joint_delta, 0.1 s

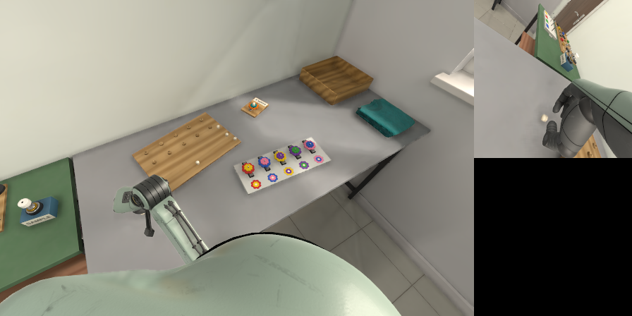R joints -65 4 123 17 -90 -46, 228 458 31, 25 10 -96, -37 93 0, 10, tips 22 36 129, 23 78 131, 7 52 90, -13 48 80. Torso joints 570. Base. Head 24 54. Camera 97 30 740, 54 24 -81, 41 -91 0

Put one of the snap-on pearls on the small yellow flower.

R480467517481566398501t500499501i500500500m500500500r500500499
